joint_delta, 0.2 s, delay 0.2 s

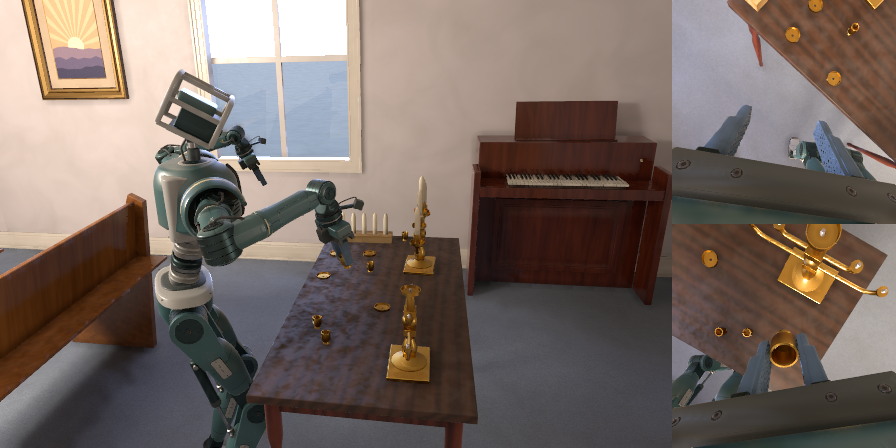R joints 67 99 -53 123 -83 82 13, 361 -416 353, 30 6 -95, 21 -98 0, 30. L joints 94 109 -69 137 -84 86 29, 308 397 378, 41 -1 -91, -1 -100 1, 73. Torso joints 436. Base. Camera -88 -1654 930, 31 89 -34, 94 -34 -3

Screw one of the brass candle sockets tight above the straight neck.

R490311517283436628291470 B500500500
